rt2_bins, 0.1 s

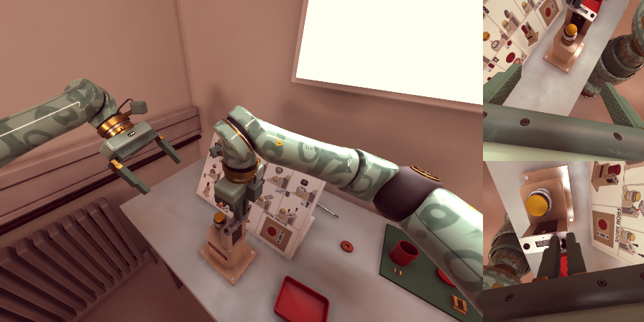R 446 14 192, 1 0 -100, 83 -56 1, 10. L 505 209 260, -19 -62 -76, -96 29 0, 110. Base. Camera 173 3 543, 81 3 -59, 3 -100 0

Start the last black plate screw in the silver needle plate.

0 128 128 128 128 128 128 202 128 128 128 128 128 128 0 128 128 128
